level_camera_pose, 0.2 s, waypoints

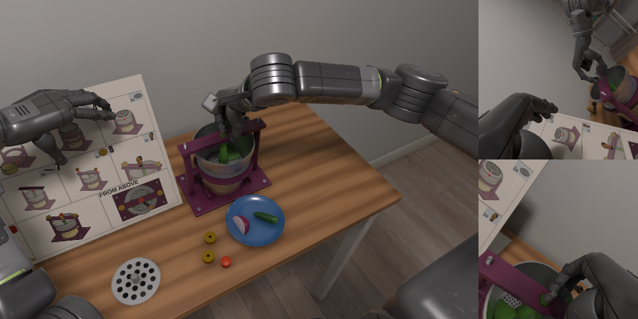R -12 489 523, -4 100 1, -49 -3 87, 27, tips 16 23 124, 24 65 126, 6 65 125, -10 43 55, -22 42 51. L -266 407 413, 18 87 46, -68 45 -58, 96, tips 15 12 123, 21 -106 124, 4 -106 125, -13 -107 122, -28 -104 102. Base. Camera 666, 2 75 67, 100 -2 0
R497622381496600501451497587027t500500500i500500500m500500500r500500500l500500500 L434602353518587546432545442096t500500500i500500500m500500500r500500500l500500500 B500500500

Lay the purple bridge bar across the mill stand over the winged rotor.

R497622381496600502451496587029i500501500m500501500 L434602353518587547432546442096
